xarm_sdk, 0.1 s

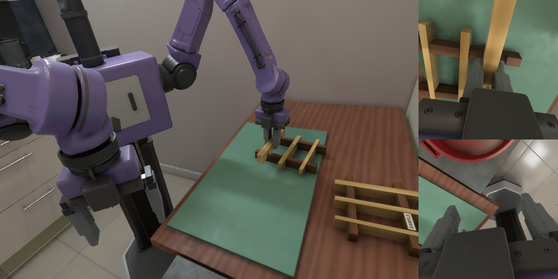R 536 -55 236, 0 1 -100, -21 -98 -1, 94. L 339 419 85, 1 -1 -100, -91 -42 0, 18. Base. Camera 835 -24 520, -78 35 -52, 48 87 -14
right.set_servo_cartesian([536.1, -54.6, 236.4, -179.7, 0.2, -11.8])
right.set_gripper_position(850)
left.set_servo_cartesian([339.0, 418.9, 84.5, -180.0, -0.7, -65.2])
left.set_gripper_position(163)
base.move(0.0, 0.0, 0.0)

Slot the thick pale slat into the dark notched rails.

right.set_servo_cartesian([535.8, -54.7, 236.7, -179.7, 0.1, -11.8])
left.set_servo_cartesian([300.4, 453.5, 76.3, -180.1, -0.2, -65.2])
left.set_gripper_position(3)
base.move(0.1, 0.0, 0.0)
